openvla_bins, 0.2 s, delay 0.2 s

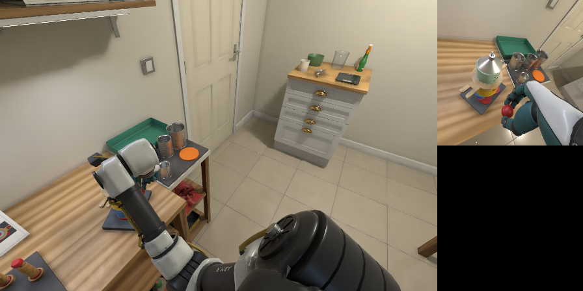R -255 146 630, -18 88 45, -19 -48 86, 22, tips 15 27 124, 24 64 126, 6 64 125, -10 42 60, -21 40 54. Base. Head -51 39. Camera 1510, 1 -77 -64

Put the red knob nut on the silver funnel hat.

116 98 131 147 93 94 18 128 128 128 128 128 128 128 128 128 128 128 128 128 128 128 128 128 128 128 128
